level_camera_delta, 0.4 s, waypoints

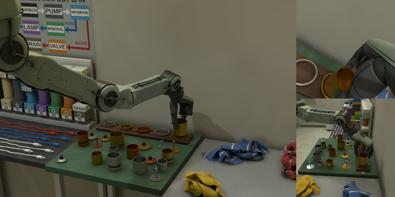R 110 807 1811, 0 100 0, 51 1 86, 35, tips 20 19 148, 19 92 150, 8 54 76, -14 52 67. Base. Camera 895, -1 36 93, 100 4 0

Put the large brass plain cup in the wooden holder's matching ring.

R501503502500500500485t501514498i502486498m500500500r500499500 B500500500
